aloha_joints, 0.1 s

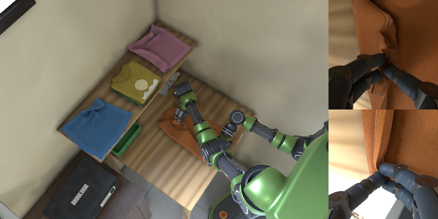R joints -23 -2 99 70 -87 98, 370 88 842, -15 49 -86, 25 -82 -51, 0, tips 0 -6 145, 12 4 147, -12 4 147. L joints -16 38 57 12 -98 113, 631 104 867, -15 48 -86, 1 -87 -49, 0, tips 0 7 146, 12 -5 147, -12 -5 148. Torso joints 633. Base. Camera 60 567 2493, 37 -24 -90, -61 -79 -4
[-0.274, 0.661, 1.000, 0.216, -1.713, 1.965, 0.00, 0.000, 0.007, 0.146, 0.012, -0.005, 0.147, -0.012, -0.005, 0.148, -0.399, -0.039, 1.720, 1.220, -1.513, 1.708, 0.00, 0.000, -0.006, 0.145, 0.012, 0.004, 0.147, -0.012, 0.004, 0.147, 0.633, 0.000, 0.000, 0.000]

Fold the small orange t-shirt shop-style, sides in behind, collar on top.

[-0.298, 0.724, 0.814, 0.191, -1.652, 1.914, 0.00, 0.000, -0.026, 0.124, 0.012, 0.020, 0.132, -0.012, 0.023, 0.131, -0.367, -0.041, 1.672, 1.282, -1.521, 1.647, 0.00, 0.000, 0.024, 0.125, 0.012, -0.022, 0.131, -0.012, -0.023, 0.131, 0.633, 0.000, 0.000, 0.000]
